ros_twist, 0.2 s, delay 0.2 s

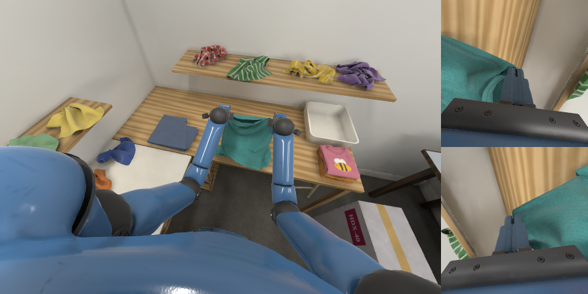R 715 -123 1037, 77 0 -63, -63 3 -77, 4. L 715 135 1037, 78 0 -63, 63 3 78, 2. Base. Camera 102 18 1611, 56 14 -82, 24 -97 0

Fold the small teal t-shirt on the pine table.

right_twist: {linear: {x: -0.053, y: -0.012, z: 0.111}, angular: {x: -0.01, y: -0.08, z: 0.00}}
right_gripper: {position: 0.004}
left_twist: {linear: {x: -0.054, y: -0.012, z: 0.109}, angular: {x: -0.01, y: -0.12, z: 0.00}}
left_gripper: {position: 0.003}
cmd_vel: {linear: {x: 0.000, y: 0.000}, angular: {z: 0.00}}
